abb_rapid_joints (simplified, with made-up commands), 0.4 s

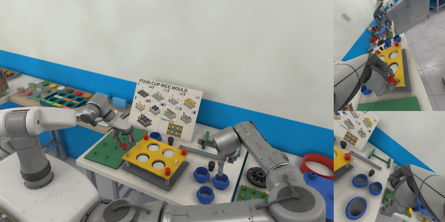R joints 92 89 -88 110 -102 56 -131, 593 -330 186, 0 0 -100, 100 -1 0, 77, tips 11 5 134, 26 97 136, 7 98 135, -11 43 71. L joints 50 59 -38 134 78 -72 13, 524 129 142, 0 1 -100, -43 90 1, 13, tips 16 -35 134, 27 -65 136, 7 -65 135, -11 -45 62. Torso joints 664. Base. Camera -171 -496 893, 74 42 -52, 51 -86 3
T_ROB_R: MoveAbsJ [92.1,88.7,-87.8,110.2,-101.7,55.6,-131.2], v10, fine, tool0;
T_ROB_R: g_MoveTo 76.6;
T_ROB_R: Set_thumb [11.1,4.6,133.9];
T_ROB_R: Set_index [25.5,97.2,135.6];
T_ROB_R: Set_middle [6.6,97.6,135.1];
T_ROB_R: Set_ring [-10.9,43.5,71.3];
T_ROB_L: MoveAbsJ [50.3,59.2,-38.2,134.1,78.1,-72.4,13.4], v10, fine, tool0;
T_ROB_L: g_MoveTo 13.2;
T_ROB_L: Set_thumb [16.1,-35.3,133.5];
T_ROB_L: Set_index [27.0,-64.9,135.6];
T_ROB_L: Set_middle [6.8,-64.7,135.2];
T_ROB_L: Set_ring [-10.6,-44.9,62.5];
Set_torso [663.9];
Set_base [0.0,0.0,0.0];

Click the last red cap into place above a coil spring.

T_ROB_R: MoveAbsJ [92.1,88.8,-87.8,110.3,-101.7,55.5,-131.3], v10, fine, tool0;
T_ROB_R: g_MoveTo 76.8;
T_ROB_R: Set_thumb [11.2,4.6,133.9];
T_ROB_R: Set_index [25.6,98.0,135.8];
T_ROB_R: Set_middle [6.6,97.4,135.0];
T_ROB_R: Set_ring [-10.9,43.5,70.9];
T_ROB_L: MoveAbsJ [50.9,56.7,-39.7,133.5,75.9,-72.5,14.8], v50, fine, tool0;
T_ROB_L: g_MoveTo 0.0;
T_ROB_L: Set_thumb [19.2,-64.0,121.5];
T_ROB_L: Set_index [23.0,-47.9,128.6];
T_ROB_L: Set_middle [5.7,-50.1,127.8];
T_ROB_L: Set_ring [-10.6,-45.6,60.5];
